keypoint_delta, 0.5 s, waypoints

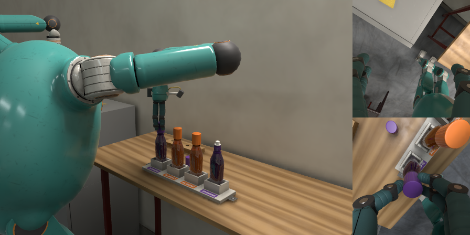R -57 328 1115, -1 100 -2, -10 -2 -99, 19, tips 0 -18 145, 12 18 146, -12 18 146. L -536 205 1443, -1 100 -1, 97 0 -25, 126, tips 0 75 145, 12 -74 147, -12 -74 147. Base. Camera 501, 0 26 97, 100 0 0

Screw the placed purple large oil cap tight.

R503501496517498475479500535t500516493i500488496m500488496 L500500500 B500500500
